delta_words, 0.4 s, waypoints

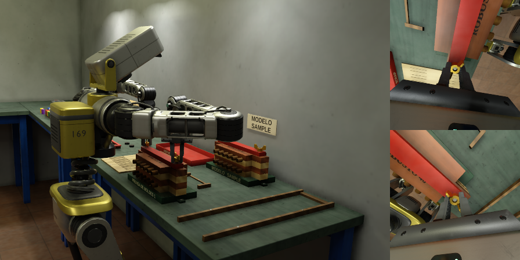R -54 387 1384, 1 99 10, 100 0 -4, 20. L -194 381 1610, -1 100 0, -85 -1 -52, 20. Base. Camera 1400, 1 19 98, 100 -3 0

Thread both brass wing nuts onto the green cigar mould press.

R right 0 tipaway 0 open 40 L down 1 tipaway 0 open 40
